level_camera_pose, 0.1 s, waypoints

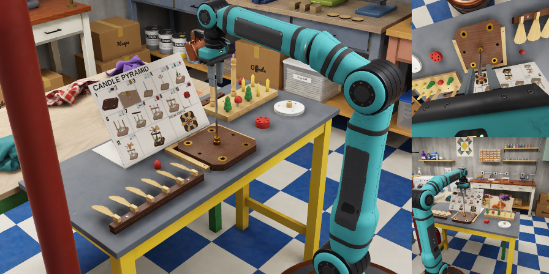R 14 639 1539, 0 100 0, -68 0 -73, 26. Base. Camera 904, -1 48 88, 100 3 0
R504660635500600500432500427026 B500500500

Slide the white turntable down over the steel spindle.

R504652635499600500432499427026
